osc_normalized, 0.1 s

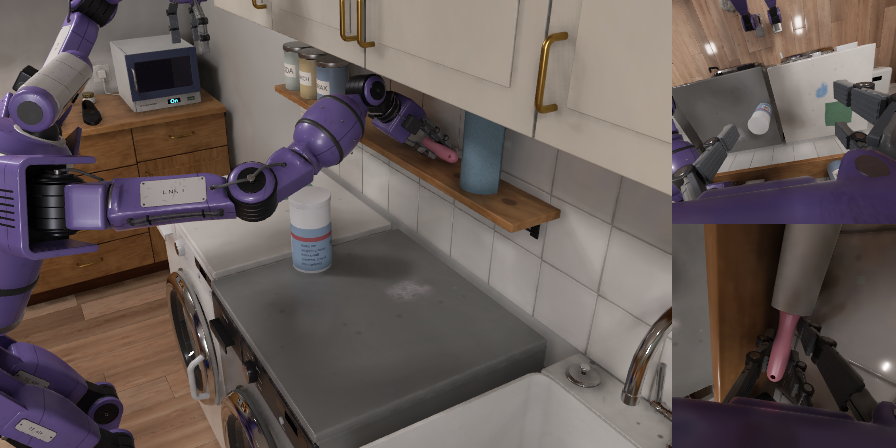R 928 -247 334, 76 1 -65, 65 -1 76, 28. L 480 91 558, 0 0 -100, 0 100 0, 128. Camera 61 -1403 880, 41 79 -47, 88 -47 -2

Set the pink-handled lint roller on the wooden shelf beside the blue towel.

[-0.001, -0.001, 0.004, 0.000, 0.000, 0.000, 0.80, 0.000, 0.000, 0.000, 0.000, 0.000, 0.000, -1.00]
